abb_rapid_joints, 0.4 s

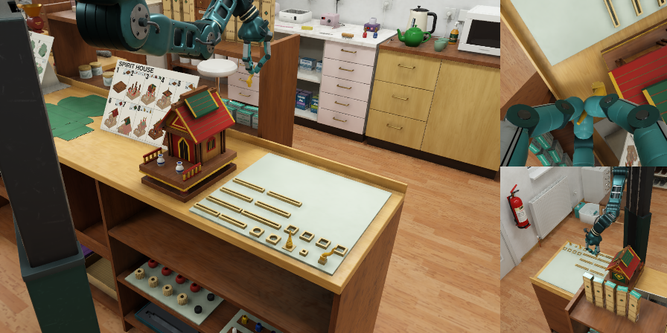R joints -41 65 52 -39 -101 -121, 571 341 1217, 0 -1 -100, -85 52 -1, 2, tips 0 -9 152, 9 5 152, -7 4 152. Torso joints 833. Base. Camera -104 -824 1627, 43 75 -50, 87 -49 2
MoveAbsJ [-41.4,65.4,52.2,-39.2,-100.7,-120.8], vmax, fine, tool0;
g_MoveTo 1.5;
Set_thumb [0.0,-8.8,151.9];
Set_index [8.6,5.0,151.9];
Set_middle [-7.3,4.2,152.1];
Set_torso [833.4];
Set_base [0.0,0.0,0.0];

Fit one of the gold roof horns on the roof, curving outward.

MoveAbsJ [-41.2,65.3,52.4,-39.1,-100.7,-120.9], vmax, fine, tool0;
g_MoveTo 0.0;
Set_thumb [0.0,-0.9,148.3];
Set_index [-0.4,-2.0,146.7];
Set_middle [2.6,-3.7,145.9];
Set_base [0.0,0.0,9.0];
